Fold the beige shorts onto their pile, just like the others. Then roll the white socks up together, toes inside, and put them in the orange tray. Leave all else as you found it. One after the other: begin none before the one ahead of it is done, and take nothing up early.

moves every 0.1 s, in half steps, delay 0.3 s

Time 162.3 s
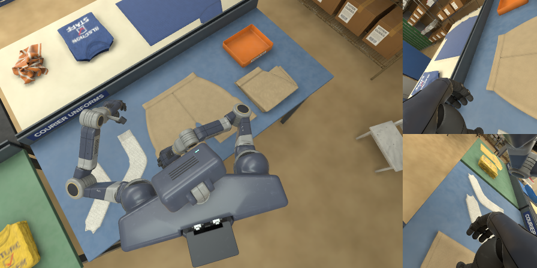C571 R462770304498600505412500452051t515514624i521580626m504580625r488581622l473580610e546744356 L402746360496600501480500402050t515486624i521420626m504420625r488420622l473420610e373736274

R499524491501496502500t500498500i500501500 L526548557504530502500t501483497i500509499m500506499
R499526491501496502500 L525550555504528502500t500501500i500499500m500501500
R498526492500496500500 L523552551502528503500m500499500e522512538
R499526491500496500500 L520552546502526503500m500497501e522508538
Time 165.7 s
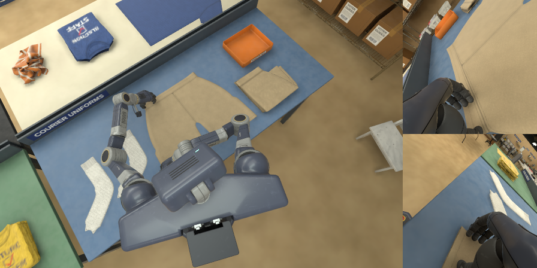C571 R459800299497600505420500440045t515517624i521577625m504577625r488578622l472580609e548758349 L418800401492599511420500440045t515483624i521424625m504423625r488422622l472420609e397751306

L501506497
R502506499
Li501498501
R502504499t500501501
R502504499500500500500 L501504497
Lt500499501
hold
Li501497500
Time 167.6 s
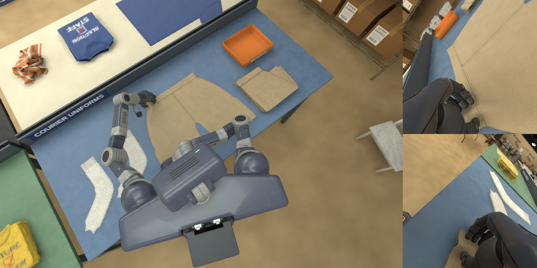C571 R459801299496600505420500441017t516536621i521567624m504570624r488570622l472572609e549758348 L419801401493599511420501440019t516465621i521431625m504429624r488430622l472428609e397751306

R502506499t499495502r500497500l500496500 Lt499505502i500501501m500500501
Rt500496501m500500501l500498500 Li500501500r500501500
Rt500494502i500503501m500501501r500502500l500502500 Lt500505501i500499500r500497500l500498500
Rt500491502i500505501m500503501r500506500l501506500 Lt500506501i500498500m500499500r500495500l500495500
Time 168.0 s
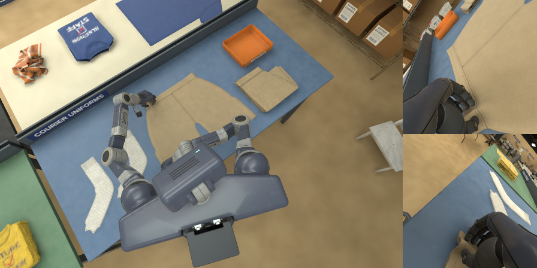C571 R459801299496600504420499441016t516535622i521565624m504567624r488565622l472567609e549758348 L419800401493599511420501440020t516467623i521433625m504432624r488435622l472433609e397751306

Rt500490502r500507500l501507500 Lt500507500i500498500r500494500l500494500
Rt500490501i500506501m500503500 Lt500506501i500497501m500499500
R502504499t500490501i500506501 Lt500505500
Rt500490501m500502500 L498504497
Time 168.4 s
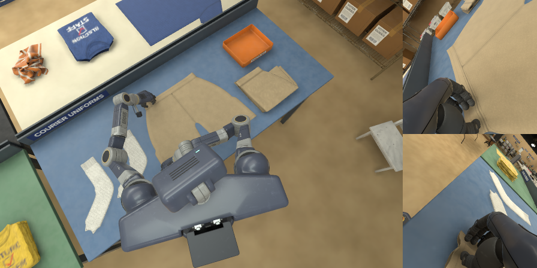C571 R459801298496600504420499441022t515531623i521566625m504569625r488569622l473570610e549758348 L419800401493599511420501440027t515473624i521432625m504431625r488431622l472429609e397751306

Rt500492501i501505501m500501500 Lt500503500i500497501
Rt500501500i501500500m500499500r500494500l500494500 Lt500496500i500501500r500506500l500506500
Rt501510498i500496499m500497499 L499506498t501486498i500505499m500503499
Rt502519496i500491498m500495499 Lt502477494i500510497m500506498
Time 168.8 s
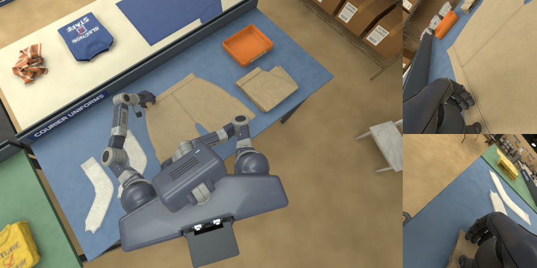C571 R459801298496600504420500440030t515525624i521569625m504571625r488571622l473573609e549758348 L418800401493599511420501440032t515477624i521431625m504430625r488429622l472427609e397751306

Rt502522493i499489497m500494498 Lt502476492i500512497m500507498r500503500l501502500
R500504500t503524491i499487496m500493498r500499500l500499500 Lt502480492i499514496m500507498r500503500l501502500
Rt501515494m500494498r500497500l500497500 Lt501490497i499509498l500503500
R502502499t501506499i500494499m500497500 Lt500497500m500502500r500503500l500503500
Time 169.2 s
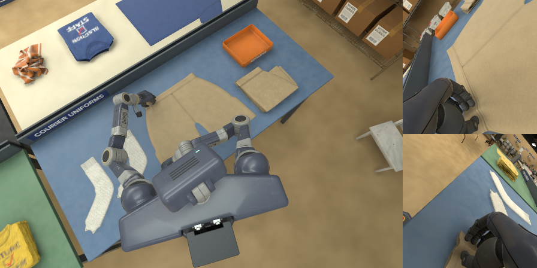C571 R459801299496600504420500441014t516537622i521564624m504567624r488565622l473567610e549758348 L419801401493599511420501440012t516462621i521435624m504434624r488435622l472433609e397751306

R502504499t500501501i500496500r500496500l500497500 L498504497t500502502i500505500m500501501r500503500l500503500
Rt500497502i501497500m500500501r500497500l500497500 L496506498t499505502i500504500r500503500l500503500
Rt499495502i500498500r500497500l500497500 Lt499507503i501502500m500500501r500503500l500503500
Rt500495502i500499501m500500501 Lt499506503r500501500
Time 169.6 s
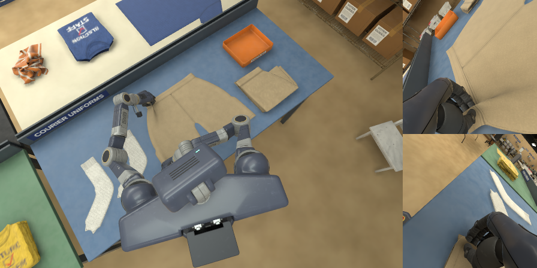C571 R459801299496600504420500441000t517546619i520560623m504562623r488562622l473564610e549758348 L419801401493599511420501440000t516454619i520439624m504439623r488438622l472436609e397751306

R502506499t499493503i500501501m500500501r500501500l500501500 Lt499508503i500499500m500499501r500498500l500499500
Rt499493503i501504502m500502501r500499500l500500499 Li500499501m500499501r500501500l500501500
Rt500502500i501500500m500499500l500499500 Lt500497499i500503500m500501500
Rt501509497i500497499m500497499r500498500l500498500 Lt501489497i500506499m500503499
